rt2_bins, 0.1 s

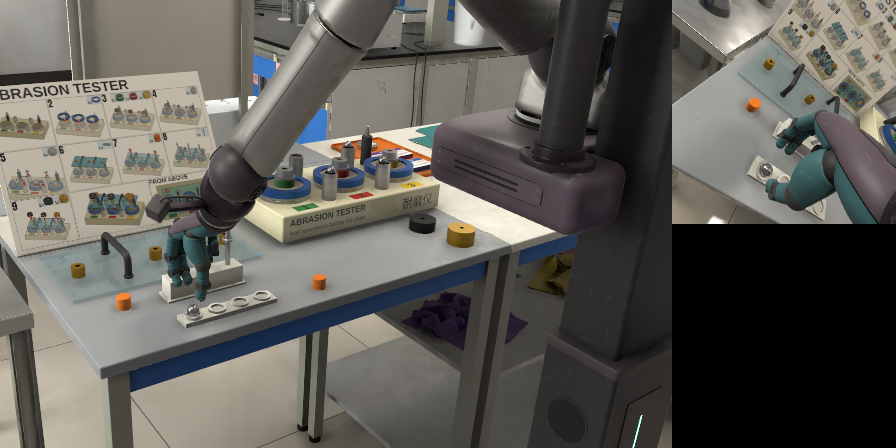R 330 442 62, 0 -1 -100, 100 3 0, 40, tips 15 19 124, 24 74 125, 7 74 126, -10 40 66, -21 39 59. Base. Camera -577 876 584, 73 -56 -39, -59 -81 6

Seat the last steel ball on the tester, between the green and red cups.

0 128 128 128 128 128 128 149 128 128 128 128 128 128 128 128 128 128 128 128 128 128 128 128 128 128
